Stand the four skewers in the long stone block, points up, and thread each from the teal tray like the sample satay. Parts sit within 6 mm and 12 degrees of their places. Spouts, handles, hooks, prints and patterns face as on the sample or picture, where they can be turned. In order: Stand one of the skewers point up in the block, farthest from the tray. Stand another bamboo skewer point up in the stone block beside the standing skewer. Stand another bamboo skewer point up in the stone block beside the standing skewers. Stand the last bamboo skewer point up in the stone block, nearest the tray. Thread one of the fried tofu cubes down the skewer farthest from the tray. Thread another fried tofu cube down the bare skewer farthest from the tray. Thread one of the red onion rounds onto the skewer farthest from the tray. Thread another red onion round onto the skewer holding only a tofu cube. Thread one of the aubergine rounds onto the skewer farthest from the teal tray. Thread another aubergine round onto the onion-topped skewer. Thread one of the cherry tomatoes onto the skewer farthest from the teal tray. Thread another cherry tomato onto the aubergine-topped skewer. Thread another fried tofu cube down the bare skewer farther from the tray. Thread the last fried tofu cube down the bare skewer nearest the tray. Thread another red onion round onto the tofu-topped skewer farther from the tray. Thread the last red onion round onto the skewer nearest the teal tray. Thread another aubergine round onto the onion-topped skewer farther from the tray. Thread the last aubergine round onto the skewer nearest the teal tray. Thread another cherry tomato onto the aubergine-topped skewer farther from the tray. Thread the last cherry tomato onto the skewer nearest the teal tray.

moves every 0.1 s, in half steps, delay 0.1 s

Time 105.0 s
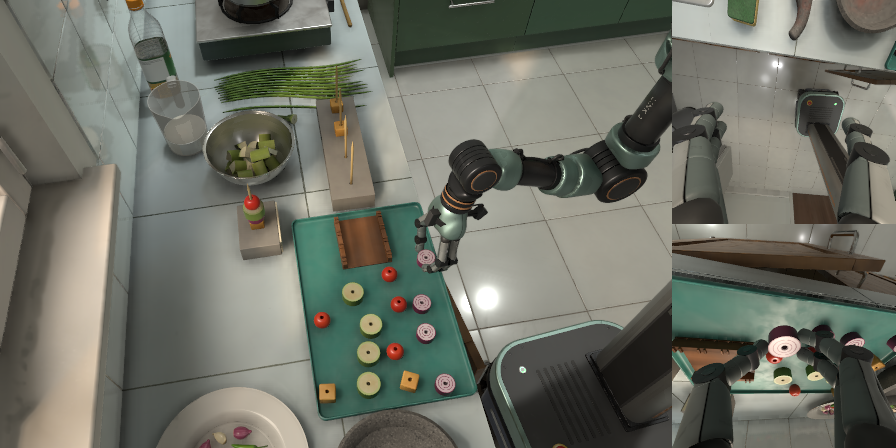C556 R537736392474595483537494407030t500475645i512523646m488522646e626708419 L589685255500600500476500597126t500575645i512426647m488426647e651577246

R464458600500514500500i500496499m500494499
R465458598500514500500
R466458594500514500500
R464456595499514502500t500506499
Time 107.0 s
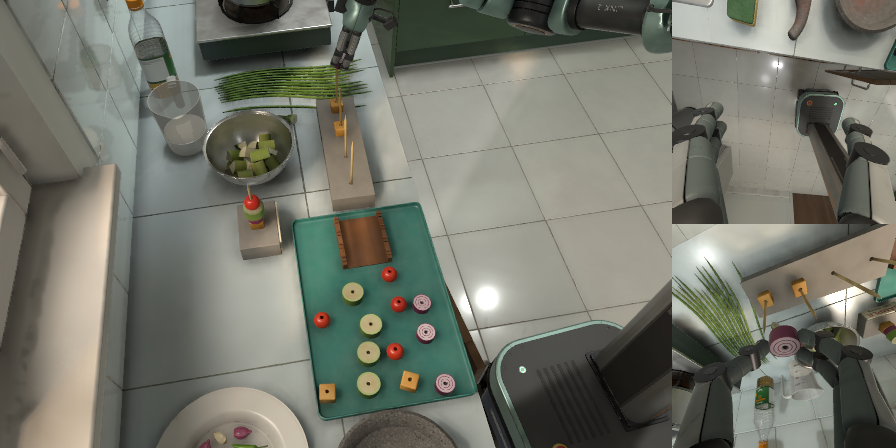C556 R496698498468595497485492401029t500476645i512522646m488521647e590660480 L589685256500600500476500597126t500575645i512426647m488426647e651577246

R491498527
R500498506502502501500
hold
hold
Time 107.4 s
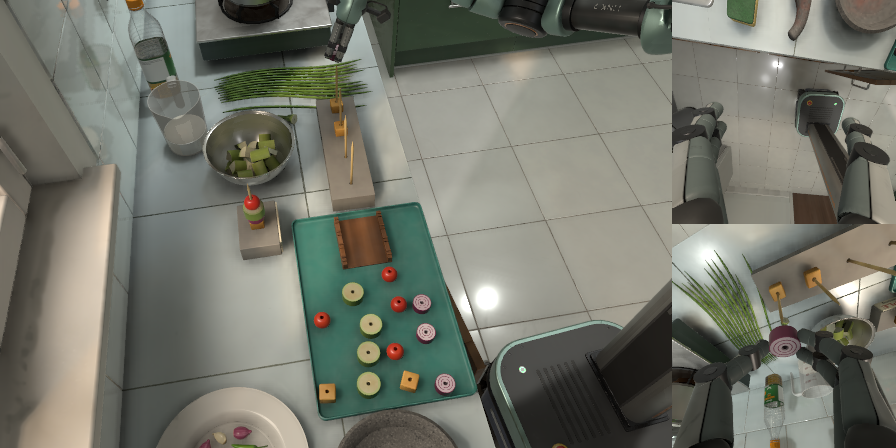C556 R495698501468595499483493402029t500476645i512522646m488521647e588659479 L589685256500600500476500597126t500575645i512426647m488426647e651577246

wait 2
R503496497
hold
R503496497
hold
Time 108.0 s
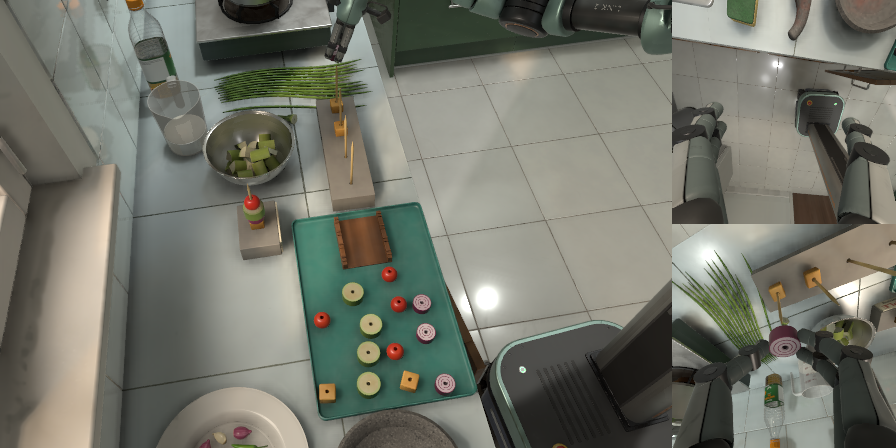C556 R495698501468595499483493402029t500476645i512522646m488521647e588659479 L589685256500600500476500597126t500575645i512426647m488426647e651577246

hold
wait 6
R504512500501500507500t500510497i500494498m500490496
R506528502500500515500t500515495i500490497m500486495
R507536503499500513500t500516495i500489497m500485495
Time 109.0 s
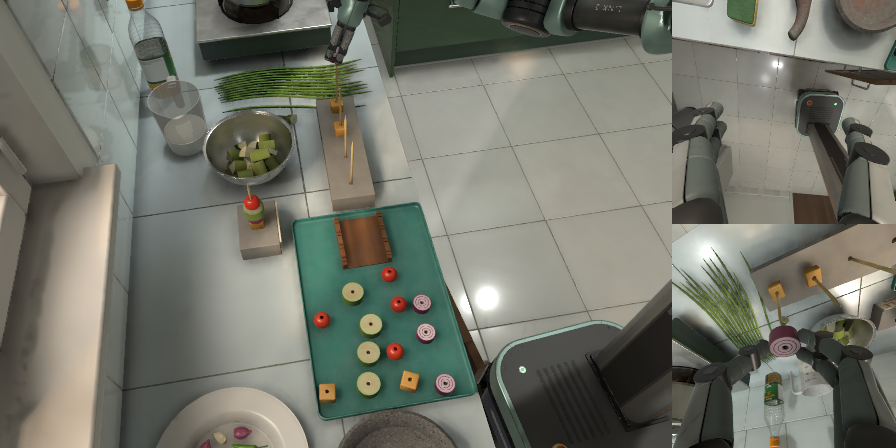C556 R495700501465594499483493402028t500476645i512522646m488521646e590659480 L589685256500600500476500597126t500575645i512426647m488426647e651577246

R506536502499500508500t500517494i500489497
R502540501m500485495
R497540501
R500550500
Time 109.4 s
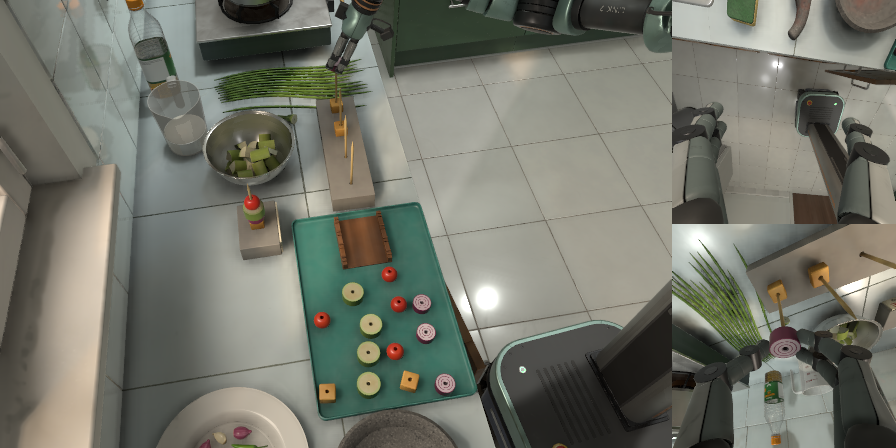C556 R495707502459591499484492402026t500477645i512521646m488521646e595662483 L590685256500600500476500597126t500575645i512426647m488426647e651577246

R502564501i500488496m500487496
R502582505
R500594504
R502598505
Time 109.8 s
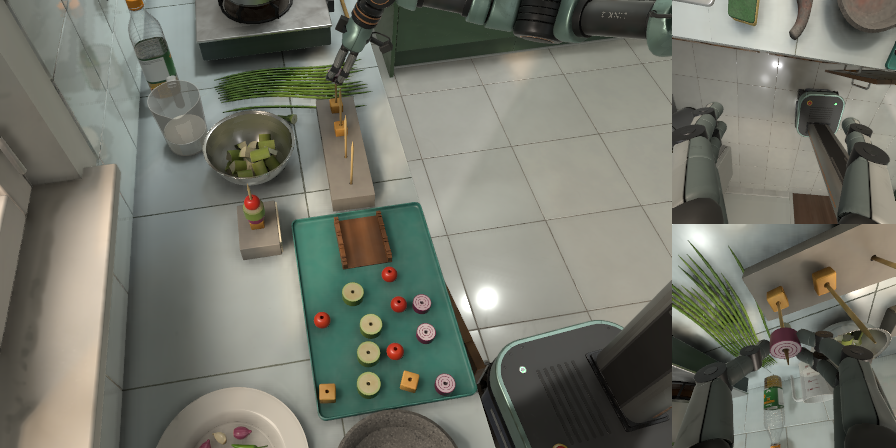C556 R494716501459591499484492402026t500478644i512521645m488521646e594665480 L590685255500600500476500597126t500575645i512426647m488426647e651577246

R504596501
R504580500
R506564500
R506546502
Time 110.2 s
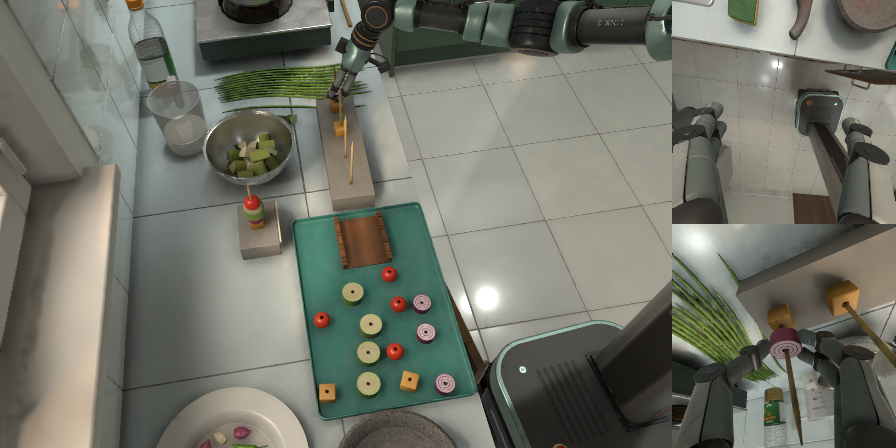C556 R494729502459591499484492402027t500478645i512522645m488522646e592669476 L590685255500600500476500597126t500575645i512426647m488426647e651577246

hold
hold
hold
hold
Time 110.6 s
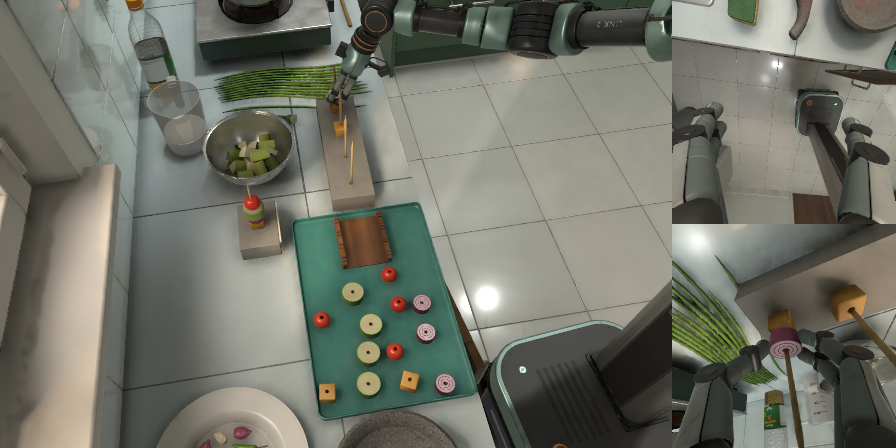C556 R494731502459591499484492402027t500477645i512522645m488522646e592670475 L590685255500600500476500597126t500575645i512426647m488426647e651577246

R504528500t500524490i500481494m500479493
R504532500t500528488i500478493m500476492
R506536500t500528487m500476491
R506536500
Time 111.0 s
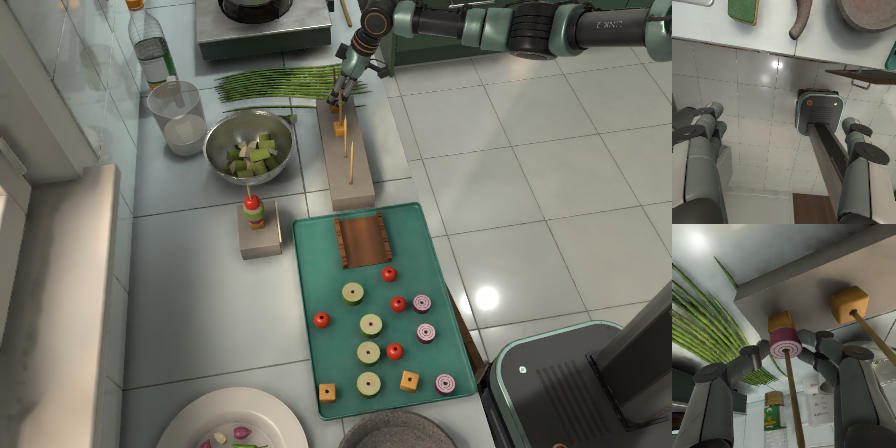C556 R494733502458591499484492402027t500478644i512522645m488522646e591670474 L590685255500600500476500597126t500575645i512426647m488426647e651577246

R504532500
R504528500
hold
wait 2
R504514500t500514495i500488497m500487496
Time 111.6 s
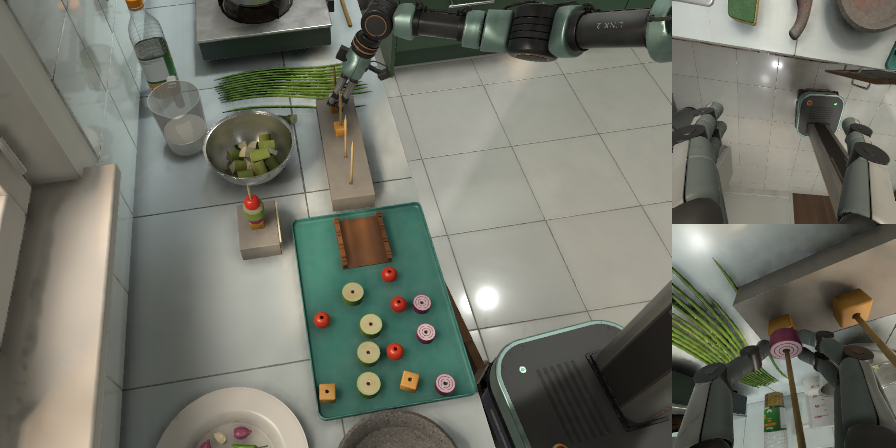C556 R494733502458591499484492402027t500478644i512522645m488522646e591670474 L590685255500600500476500597126t500575645i512426647m488426647e651577246

R504502500t500501500i500499500m500499500
R504498501t500499500i500501500m500501500
R504496501t500498500i500503500m500503500
Rt500497500i500503500m500503500
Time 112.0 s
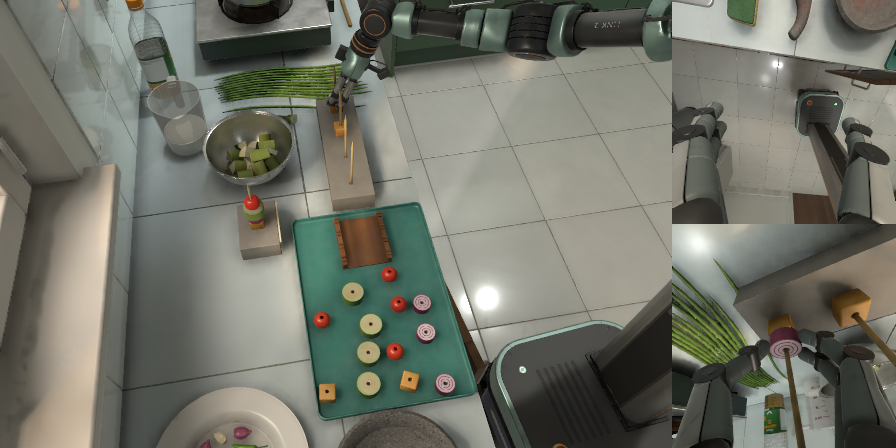C556 R494733502460592499484492402031t500476644i512524646m488524646e592670475 L589685256500600500476500597126t500575645i512426647m488426647e651577246

R507494499t500497500i500503500m500503500
R515482500
R528470500
R553474497500498500500t500499500i500501500m500502500
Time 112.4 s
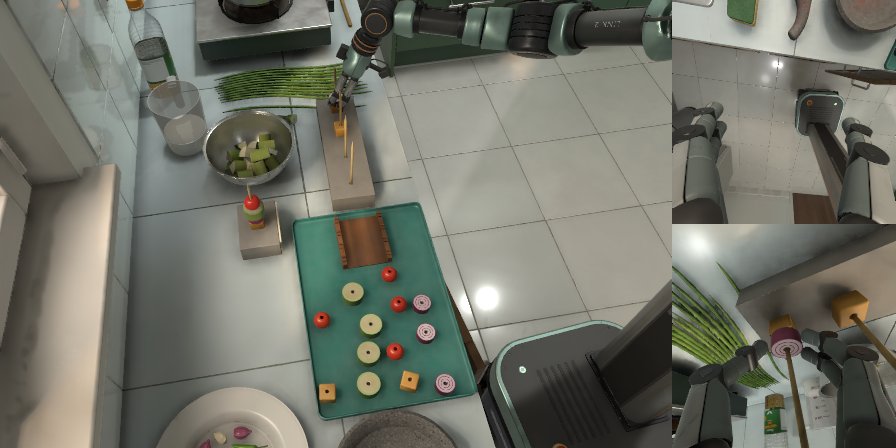C556 R495732502460592499483492402036t500473644i512527646m488527646e594670476 L589685256500600500476500597126t500575645i512426647m488426647e651577246

R568484486500494500500t500498500i500502500
R561490456498486499500t500497501
R538492427498480499500i500502501m500501500
R519494404499474497500
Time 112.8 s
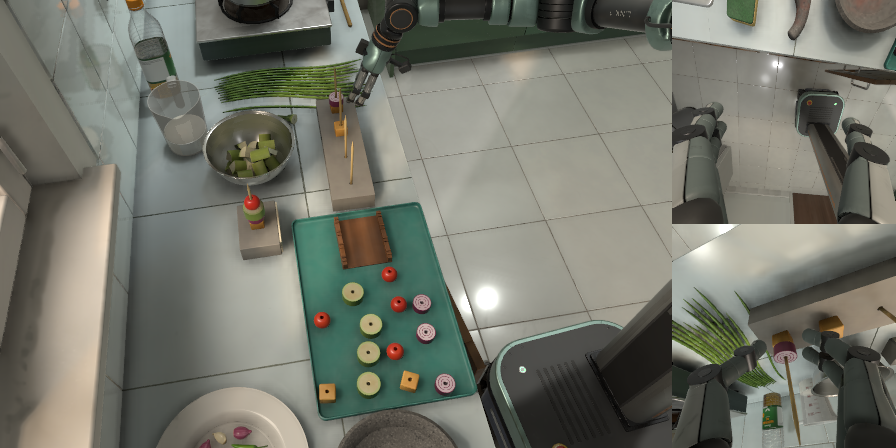C556 R508728496460592496490492401041t500471645i512528646m488529647e610663490 L590685256500600500476500597126t500575645i512426647m488426647e651577246

R506496393499470497500
R503496391501470498500
R503494391501470498500
R505494390501468498500
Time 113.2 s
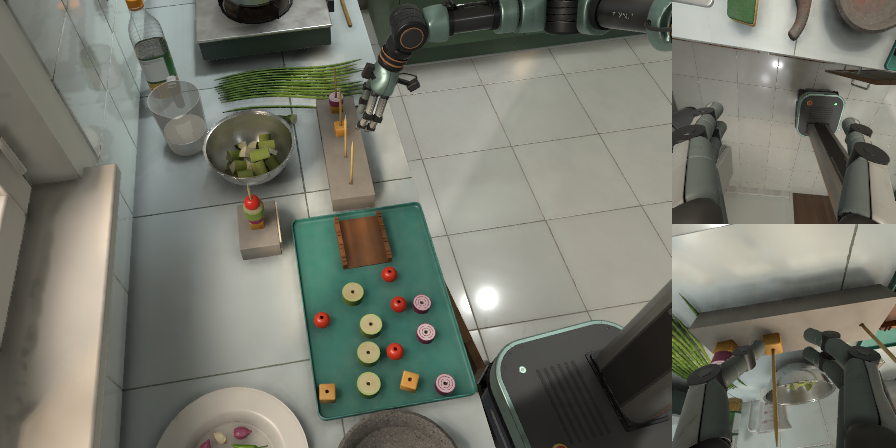C556 R509727475463592489509492401042t500470645i512530647m488529647e610667487 L589685256500600500476500597126t500575645i512426647m488426647e651577246

R507496391501468498500
R509498392501470498500
R512500390501470498500
R517502393501470498500
